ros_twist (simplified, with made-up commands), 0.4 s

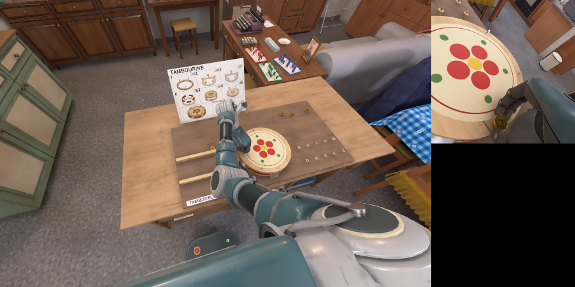R 486 -253 77, 0 0 -100, -89 -46 0, 18, tips 15 30 124, 24 62 125, 6 63 125, -10 43 56, -22 42 51. Base. Camera 121 -21 762, 52 -14 -84, -27 -96 0

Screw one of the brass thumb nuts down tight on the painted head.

twist: {linear: {x: -0.001, y: 0.003, z: 0.001}, angular: {x: 0.01, y: 0.00, z: 0.81}}
gripper: {position: 0.024}
thumb: {thumb_x: -0.001, thumb_y: -0.018, thumb_z: 0.003}
index: {index_x: 0.001, index_y: 0.013, index_z: 0.002}
middle: {middle_x: 0.000, middle_y: 0.014, middle_z: 0.003}
ring: {ring_x: 0.000, ring_y: 0.000, ring_z: 0.000}
little: {little_x: 0.000, little_y: 0.000, little_z: 0.000}
cmd_vel: {linear: {x: 0.000, y: 0.000}, angular: {z: 0.000}}
